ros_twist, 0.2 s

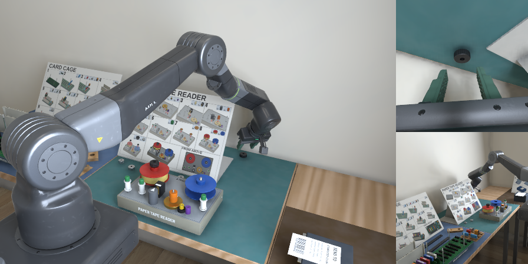R 806 -192 797, 45 39 -81, -65 76 0, 46. Base. Camera -298 -470 1389, 82 36 -43, 42 -91 4

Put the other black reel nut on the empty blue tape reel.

twist: {linear: {x: -0.001, y: 0.000, z: -0.063}, angular: {x: 0.00, y: 0.00, z: 0.00}}
gripper: {position: 0.046}
cmd_vel: {linear: {x: 0.000, y: 0.000}, angular: {z: 0.00}}
